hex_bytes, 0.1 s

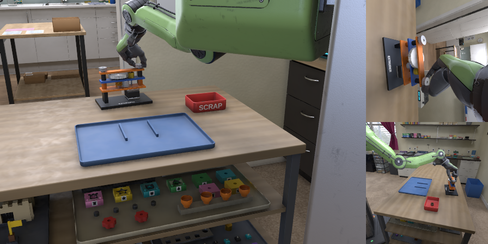R -143 260 1215, 39 81 44, -84 11 53, 10, tips 15 31 124, 15 67 125, 7 44 67, -10 41 58. Base. Camera 1245, 0 36 93, 100 1 0

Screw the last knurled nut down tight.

7F58028068BB966968FFF80080080080181980A8018007EF80080B7EA800800800
